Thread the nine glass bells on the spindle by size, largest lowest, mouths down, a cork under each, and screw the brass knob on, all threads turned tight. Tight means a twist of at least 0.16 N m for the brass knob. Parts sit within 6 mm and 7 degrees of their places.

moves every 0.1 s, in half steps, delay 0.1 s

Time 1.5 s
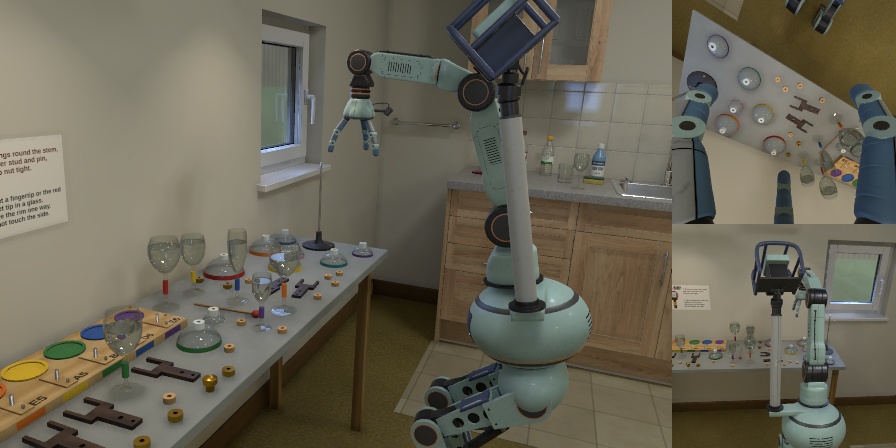C513 R517542682500600501463500407142t500418647i571541647m429541647e596497652

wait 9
Rt500501500i499499500m501499500
Rt500503500i495497501m505497501
Rt500521506i479488506m515491504
Rt500531507i479488505m516491504
Rt500531506i479488504m515492503
Rt500531502i479488501m511494501
Rt500531498i483490499m508495499
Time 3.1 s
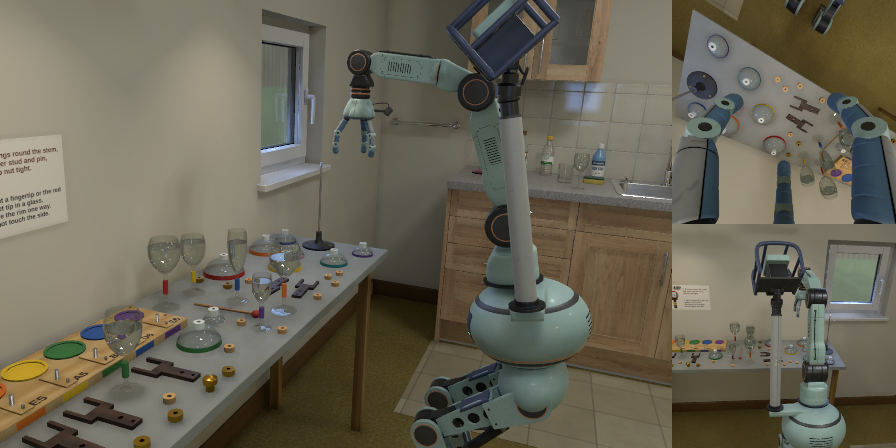C513 R517542682500600501463500407100t500447654i550529652m445532651e596497652

Rt500531495i487492498m507496499
Rt500527492i491495497m506496498
Rt500516495i492496497m506496498
Rt500508497i493496497m506496498
Ri495497497m506497497
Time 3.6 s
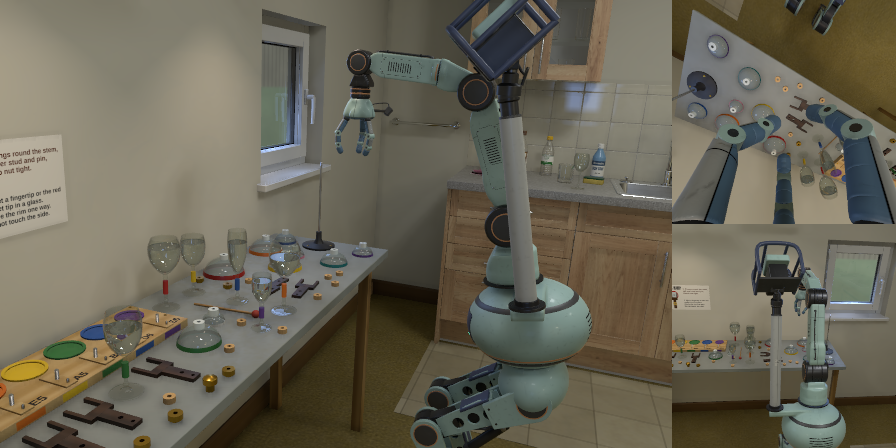C513 R517542682500600501463500407047t500490647i530517649m457525649e596497652

Rm504498498
R500504500
R497526494500496500500
R493550490500492500500
R489574486500488500500
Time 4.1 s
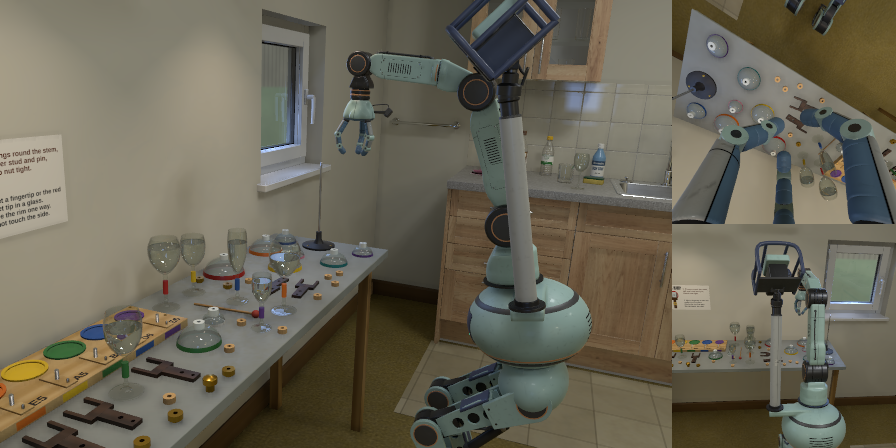C513 R517545682500600501464500407037t500492647i525514647m463521646e597497651

R489590483500486500500
R487598482500486500500
R487598482500486500500
R487596482499484501500
R489596480499484501500
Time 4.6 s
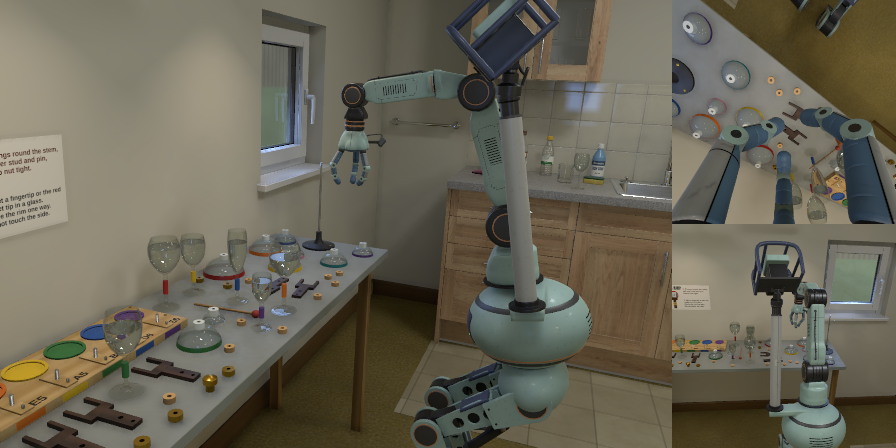C513 R513568678500600501476501403037t500492647i525514647m463521646e595498651

R490598482500486500500
R487598482500486500500
R487594482500486500500
R487596482500486500500
R487598482500484503500
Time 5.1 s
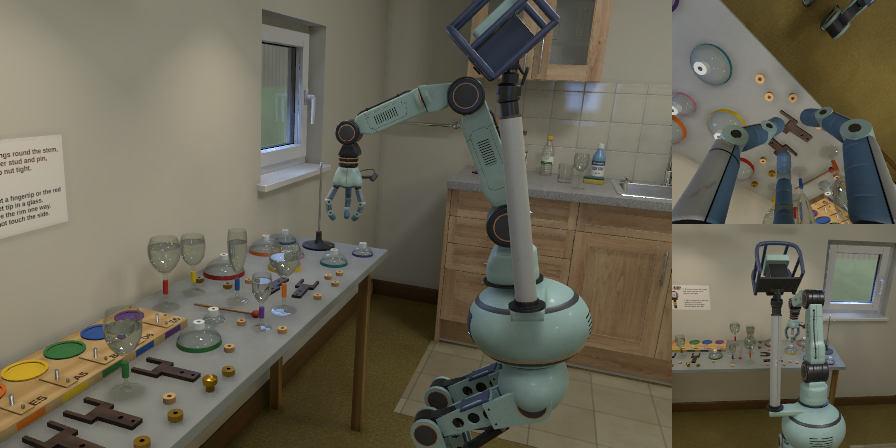C513 R510595673501600500490500400037t500492647i525514647m463521646e588500652

R487596482500484503500
R487596482500486500500
R489592483500486500500
R490576484500488500500
R493552490499492501500
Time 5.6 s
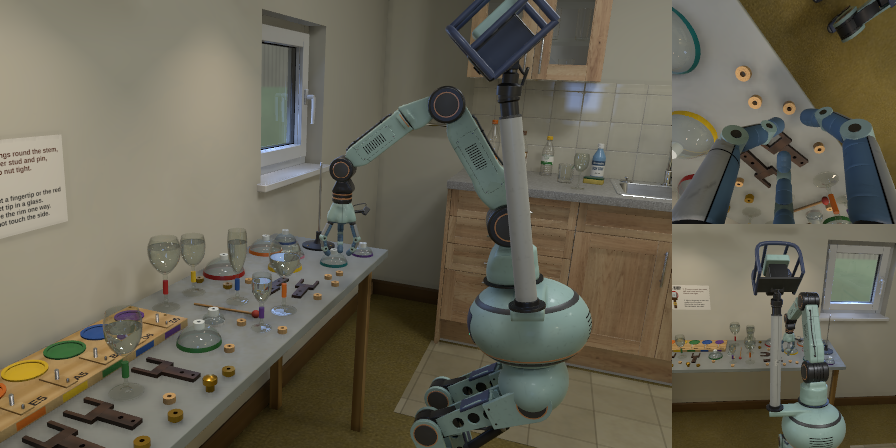C513 R506621668501600500504500400037t500492647i525514647m463521646e575507654

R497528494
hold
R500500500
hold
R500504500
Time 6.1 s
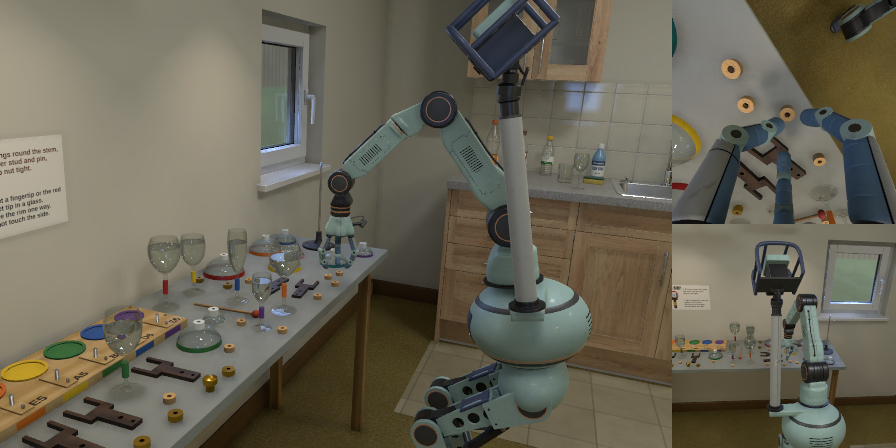C513 R505628666500600499508499400037t500492647i525514647m463521646e571510654

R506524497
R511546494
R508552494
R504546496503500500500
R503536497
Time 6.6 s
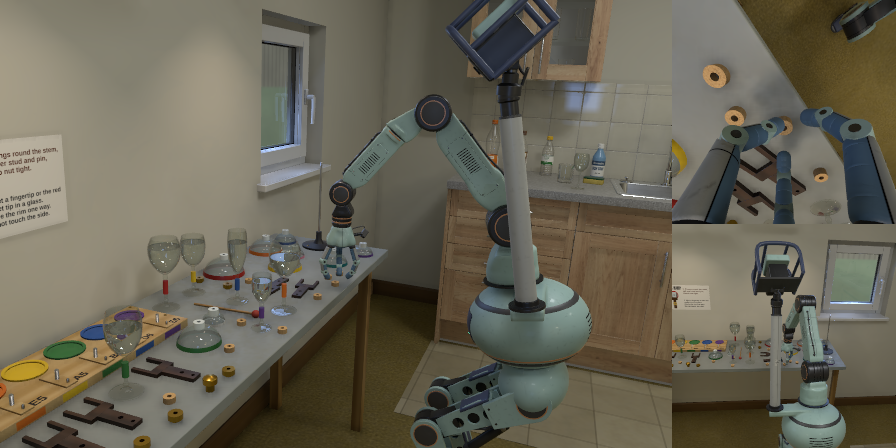C513 R507637665500600500508500400037t500492647i525514647m463521646e568513655

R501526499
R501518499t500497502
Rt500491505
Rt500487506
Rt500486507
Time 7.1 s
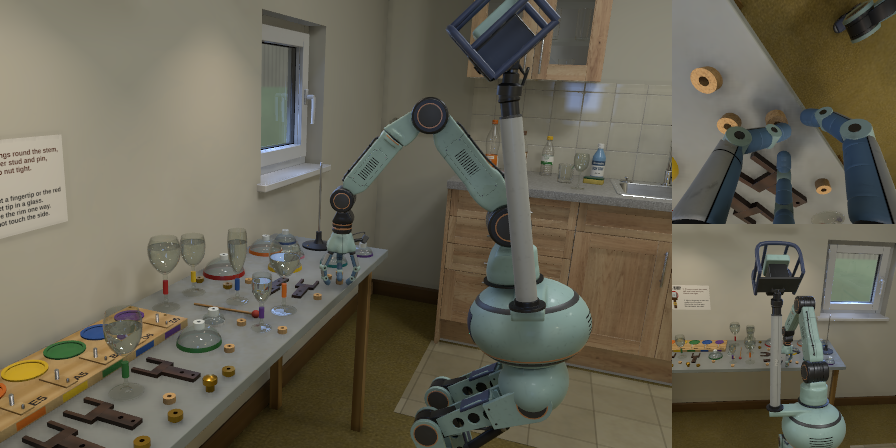C513 R507641665500600501508501400032t500500642i525514647m463521646e565515655

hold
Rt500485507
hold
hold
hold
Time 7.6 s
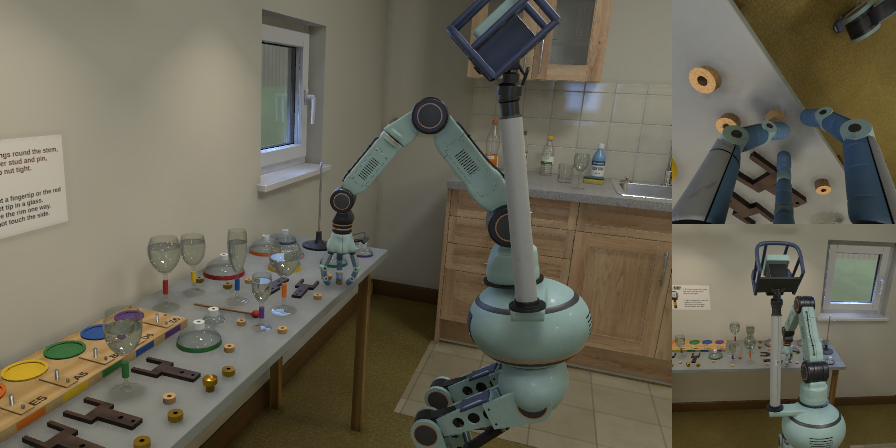C513 R507641665500600501508501400033t500498641i525514647m463521646e565515655

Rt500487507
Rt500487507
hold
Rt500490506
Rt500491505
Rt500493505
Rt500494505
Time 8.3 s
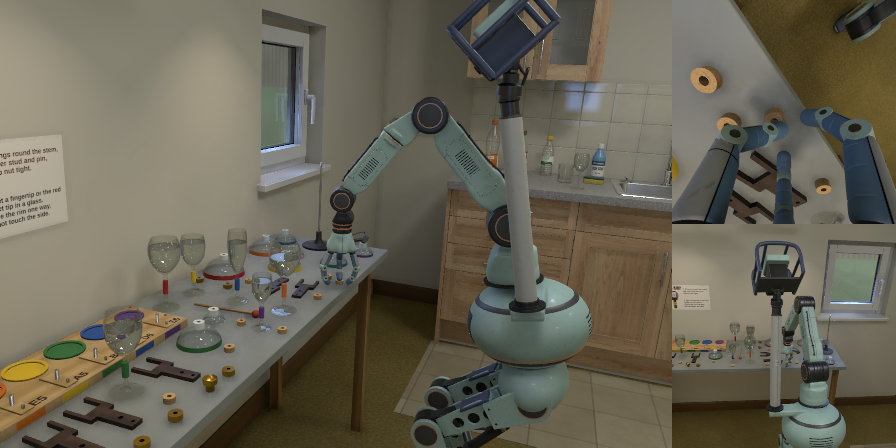C513 R507641665500600501508501400034t500497642i525514647m463521646e565514655

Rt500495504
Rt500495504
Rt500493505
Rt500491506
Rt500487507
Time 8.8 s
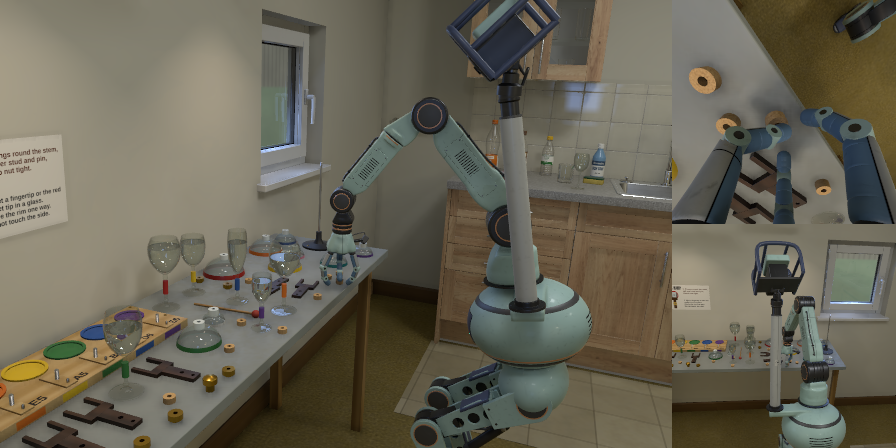C513 R507641665500600501508501400032t500501641i525514647m463521646e565515655

R500496506
R500484508t500485508
R496464507t500486507
R490446504t500496501
R489446503t500504498
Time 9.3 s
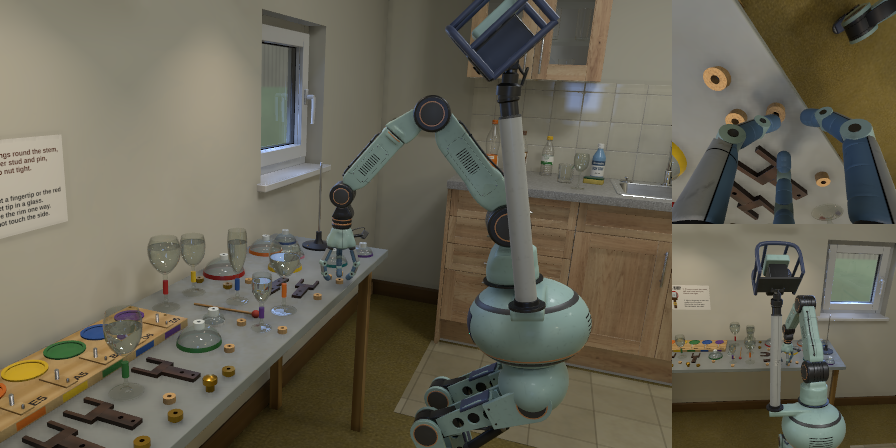C513 R506636666500600501508501400041t500486649i525514647m463521646e567513655

R492460503t500507497
R493476501t500504499
Rt500502500
hold
hold
R510516507
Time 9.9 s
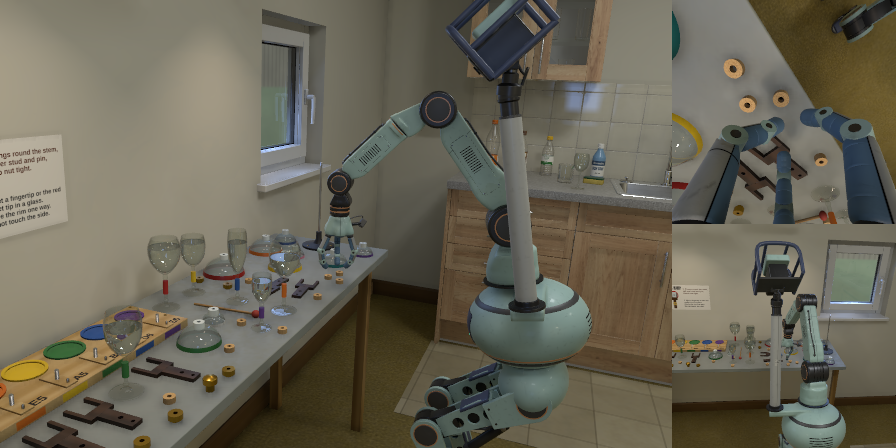C513 R505628666500600501508501400037t500492647i525514647m463521646e571510654

R520532517
R524540521
R523542520
R516540513
R509534506
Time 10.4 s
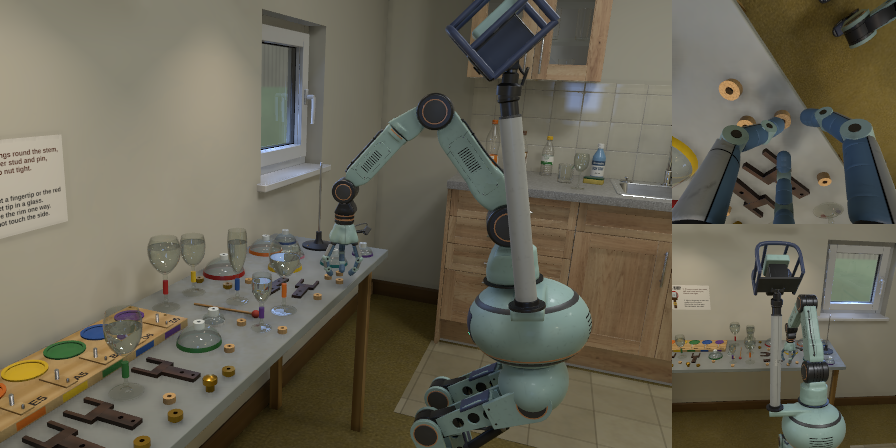C513 R509636670500600500508500400037t500492647i525514647m463521646e569512656

R503526500
R500518500
R500510500
hold
hold
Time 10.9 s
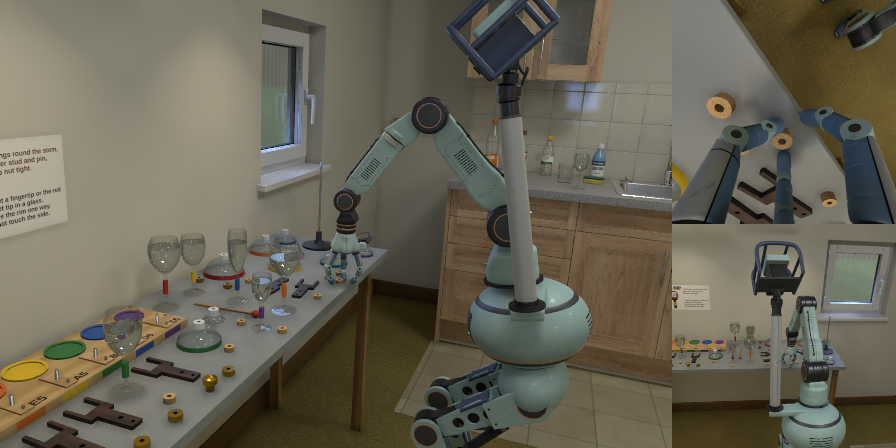C513 R511642671500600501508501400037t500492647i525514647m463521646e566514658

Rm505497501
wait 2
Rm505497501
Rm505497500
Rm505497500
hold
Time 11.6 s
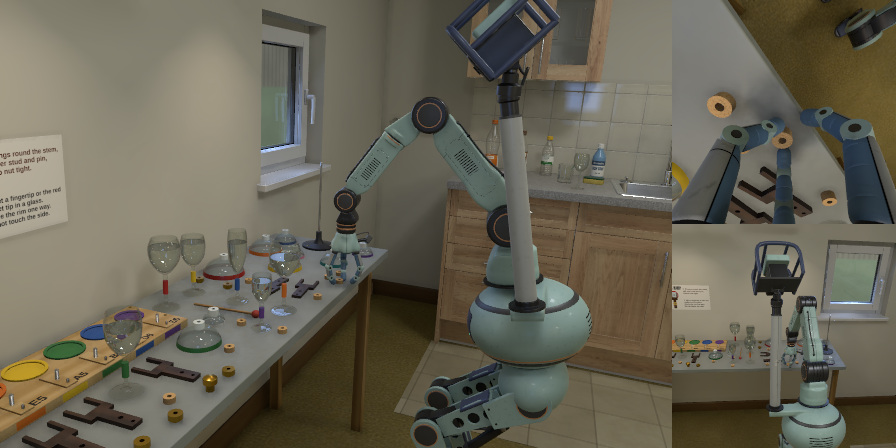C513 R510642671500600500508500400033t500492647i525514647m468519648e566514658

hold
R500502500
hold
hold
Rm493504501
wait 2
Rm493505501
Rm492505501
hold
Rm492504500
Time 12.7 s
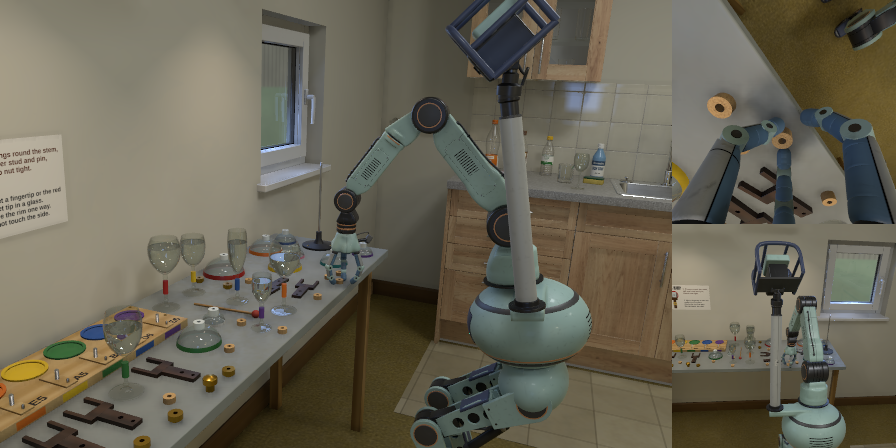C513 R511642671500600500508500400035t500492647i525514647m466520648e566514658

Rm493504500
Rm494503500
Rm498501500
Rm502499500
Rm505497500
R500500500m506496500
R500488503
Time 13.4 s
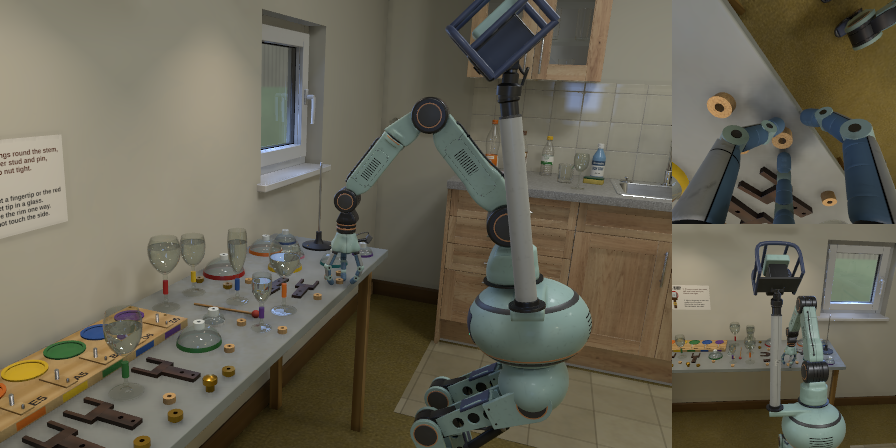C513 R510642671500600500508500400039t500492647i525514647m461523647e566514658

R499472507m506496500
R494454506m501500500
R490442504m498502500
R490448501499498499500m496503499
R492460503
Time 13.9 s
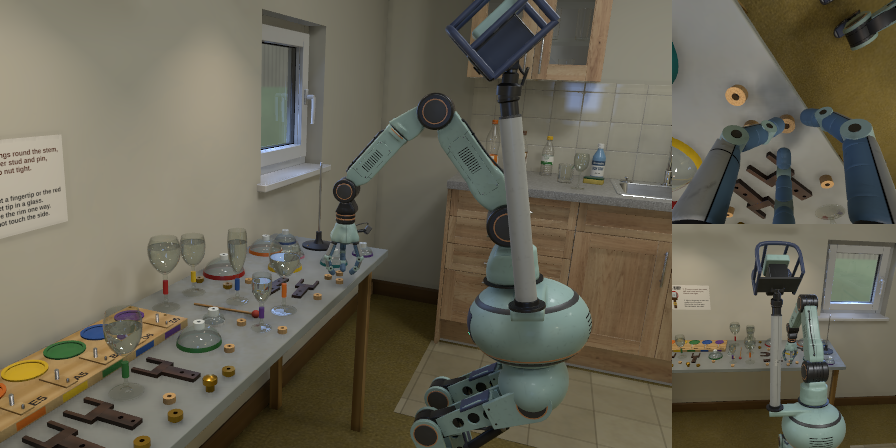C513 R509633672500600501508501400035t500492647i525514647m466520647e571511657

R496480501
hold
hold
hold
R506524497
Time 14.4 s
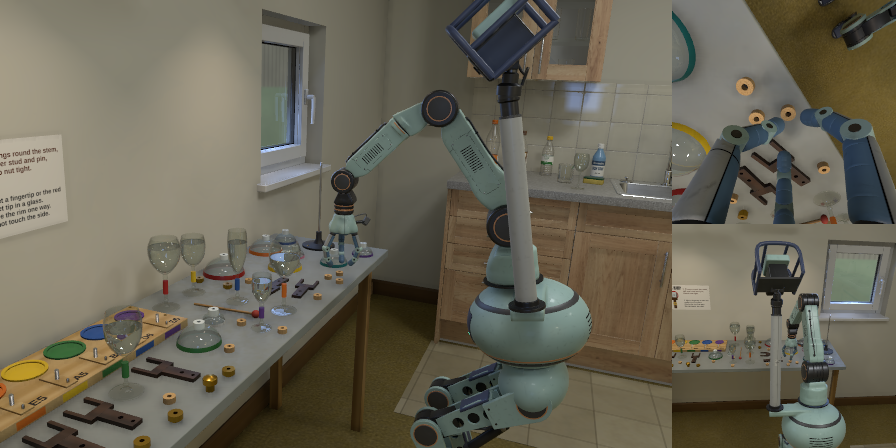C513 R508628672500600500509500400037t500492647i525514647m463522647e573509656

R511548494
R511556494
R508550494
R504538496
R501526499
